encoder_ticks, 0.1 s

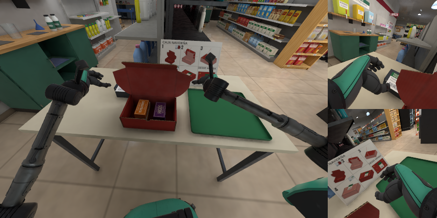R joints 48 60 -45 119 6 -78 142, 611 -287 973, 81 25 -53, 31 -95 2, 46, tips 15 17 124, 21 77 125, 4 77 125, -13 78 121, -28 80 109. L joints 34 25 -16 108 9 -55 76, 664 179 976, 61 -52 -59, -76 -60 -26, 53, tips 15 -15 124, 21 -81 125, 4 -84 125, -12 -84 121, -27 -85 109. Torso joints 215. Base. Camera 154 -15 1266, 69 -14 -71, -18 -98 3
2596,2729,1537,3406,2118,1161,3666,46,15,17,124,21,77,125,4,77,125,-13,78,121,-28,80,109,2431,2334,1867,3274,2153,1427,2917,53,15,-15,124,21,-81,125,4,-84,125,-12,-84,121,-27,-85,109,215,0,0,2048

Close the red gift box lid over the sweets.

2596,2729,1537,3406,2119,1162,3666,45,15,16,124,21,77,125,4,77,125,-13,78,121,-27,81,109,2496,2275,1876,3170,2171,1409,2947,48,14,-16,124,21,-78,125,4,-79,125,-12,-79,121,-27,-81,109,215,0,0,2048
